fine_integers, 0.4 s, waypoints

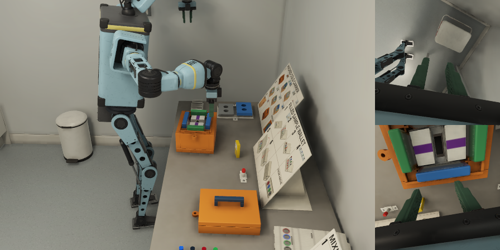R 347 -467 183, 0 0 -100, 24 97 0, 62. L 413 443 356, 1 0 -100, 100 -6 1, 32. Base. Camera -41 -1970 1036, 15 84 -51, 98 -19 -2
34722,-46736,18255,-3781,-31163,-38,6227,41282,44312,35575,22888,21462,100,3151,0,0,0

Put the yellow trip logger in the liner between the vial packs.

43770,-58934,12869,-1599,-31473,-10,6227,41268,44326,35594,22886,21460,103,3151,-9,-11,0
